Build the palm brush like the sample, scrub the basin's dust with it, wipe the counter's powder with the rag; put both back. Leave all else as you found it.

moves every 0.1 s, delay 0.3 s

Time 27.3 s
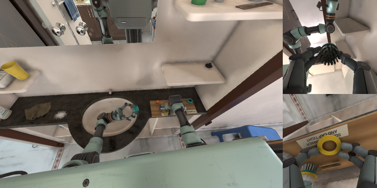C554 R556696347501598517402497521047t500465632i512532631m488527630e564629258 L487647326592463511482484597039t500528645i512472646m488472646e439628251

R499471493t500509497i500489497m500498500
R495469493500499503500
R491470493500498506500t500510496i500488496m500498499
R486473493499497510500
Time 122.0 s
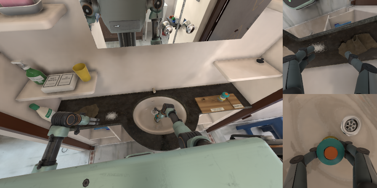C554 R540725341480598504550506587036t500473645i512526646m488527646e557626271 L413667317508594533403500523079t500549645i512452646m488453646e404621218

R509502504502500499500
R499501488497500500500
R492501478493499500500
R492500477493499500500
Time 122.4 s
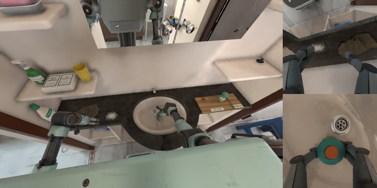C554 R545726347481598511550500587036t500473645i512526646m488527646e560625274 L413667317508594533403500523079t500549645i512452646m488453646e404621218

R501501491498500499500
R511503508504500499500
R518503518506500499500
R523502523508500499500t500528490m500483495
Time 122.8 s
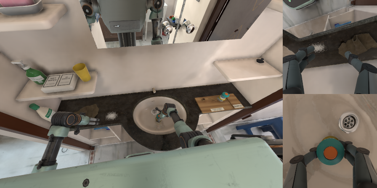C554 R543725341481598505550506586036t500473645i512526646m488526646e559626271 L413667317508594533403500523079t500549645i512452646m488453646e404621218

R514502515
R507501505502499499500
R502501499t500525491i500482494m500481494
hold
